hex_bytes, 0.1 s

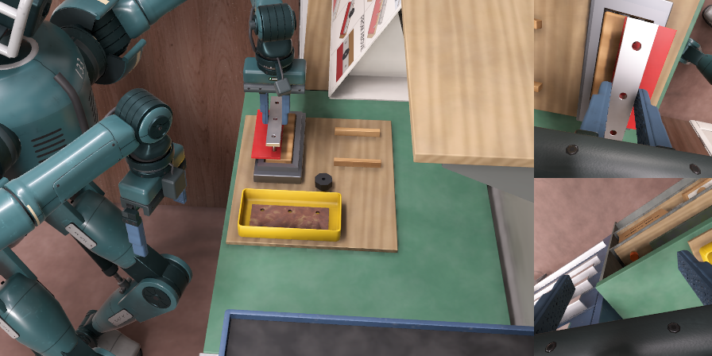R -177 888 826, 0 100 0, 41 0 91, 110. L 1 956 1157, 0 100 0, -100 0 7, 26. Base. Camera 1049, -1 69 72, 100 2 0

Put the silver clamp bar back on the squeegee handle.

800800800800800800000800801815800800800FF1800800800
